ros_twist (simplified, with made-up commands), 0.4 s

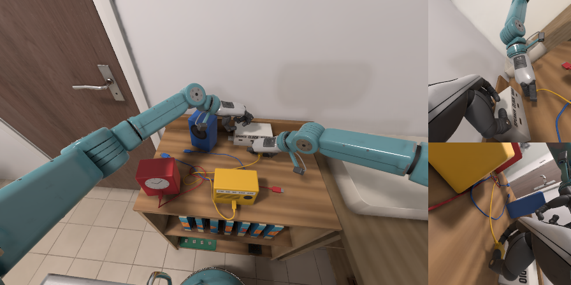R 565 -134 21, 36 -9 -93, 21 98 -1, 6, tips 18 32 106, 19 61 108, 6 46 61. L 610 -44 113, 12 -32 -94, -26 90 -34, 10, tips 17 -29 106, 18 -65 108, 6 -43 74. Base. Head 6 49. Camera 153 8 542, 66 7 -75, 10 -100 0

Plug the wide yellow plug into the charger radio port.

right_twist: {linear: {x: 0.009, y: -0.037, z: 0.015}, angular: {x: 0.01, y: -0.01, z: 0.61}}
right_gripper: {position: 0.000}
right_thumb: {thumb_x: 0.000, thumb_y: 0.000, thumb_z: -0.001}
right_index: {index_x: 0.000, index_y: -0.002, index_z: 0.001}
right_middle: {middle_x: 0.000, middle_y: -0.002, middle_z: 0.003}
left_twist: {linear: {x: -0.008, y: 0.000, z: -0.010}, angular: {x: -0.02, y: 0.04, z: -0.04}}
left_gripper: {position: 0.010}
left_thumb: {thumb_x: 0.000, thumb_y: 0.000, thumb_z: 0.000}
left_index: {index_x: 0.000, index_y: 0.000, index_z: 0.000}
left_middle: {middle_x: 0.000, middle_y: 0.000, middle_z: 0.000}
cmd_vel: {linear: {x: 0.000, y: 0.000}, angular: {z: 0.000}}
head: {pan: 0.00, tilt: 0.00}
